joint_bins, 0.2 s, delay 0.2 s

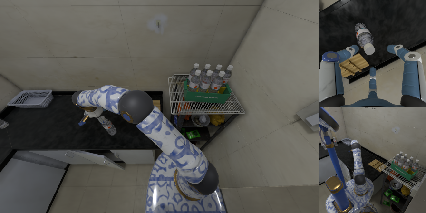R joints -55 44 11 72 -21 48 36, 403 545 262, 27 20 -94, 76 56 33, 76, tips 0 -46 147, 40 23 147, -39 23 147. Torso joints 583. Base. Head 0 52. Camera 15 151 850, 62 0 -78, 0 -100 0

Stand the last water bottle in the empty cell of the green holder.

127 135 126 131 126 118 131 143 128 128 128 128 128 128 128 128 128 128 128 128 128 128 128
